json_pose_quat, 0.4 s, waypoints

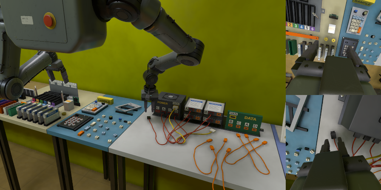R 462 -160 64, 13 6 -99, 44 -90 0, 29. L 305 350 223, 26 0 -97, 0 -100 0, 94. Base. Camera -579 -568 593, 85 37 -36, 40 -92 1
{"right": {"position": [0.462, -0.160, 0.064], "rotation": [0.016, -0.972, -0.226, -0.069], "gripper": 0.029}, "left": {"position": [0.305, 0.350, 0.223], "rotation": [0.001, 0.992, -0.002, 0.130], "gripper": 0.094}, "base": [0.000, 0.000, 0.000]}

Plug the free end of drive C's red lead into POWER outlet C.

{"right": {"position": [0.461, -0.160, 0.015], "rotation": [0.016, -0.972, -0.225, -0.068]}}
